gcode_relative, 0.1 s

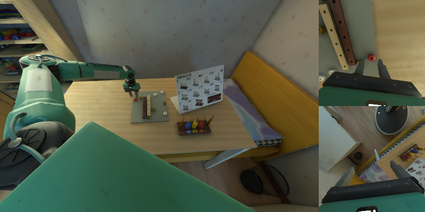R 375 -417 464, 0 0 -100, 0 100 0, 110. L 552 477 58, -1 0 -100, -23 97 0, 37. Base. Head 27 51. Camera 122 35 658, 56 29 -78, 45 -89 0

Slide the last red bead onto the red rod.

T2 G91 G1 X-0.2 Y-0.2 Z-5.2
